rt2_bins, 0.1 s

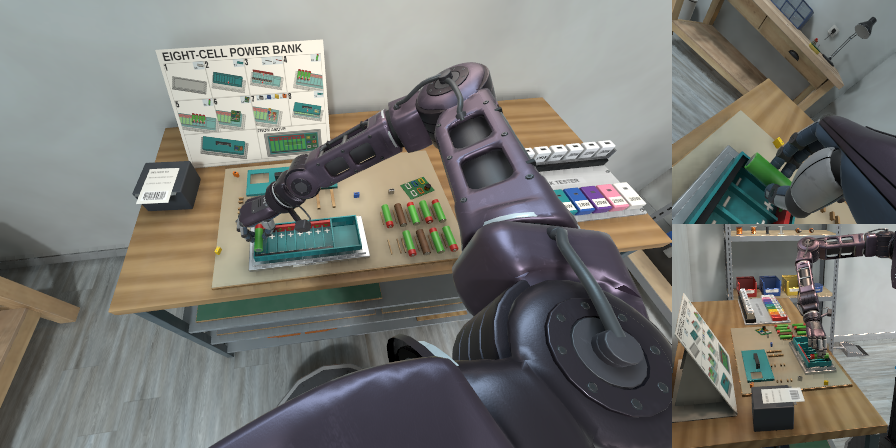R 479 -29 76, 5 13 -99, 34 93 14, 13, tips 12 27 104, 20 52 105, 5 52 105, -9 36 47, -18 35 43. Base. Camera 114 -34 614, 49 -25 -84, -46 -89 0

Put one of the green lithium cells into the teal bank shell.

0 128 128 128 128 128 128 255 128 128 128 128 128 128 128 128 128 128 128 128 128 128 128 128 128 128
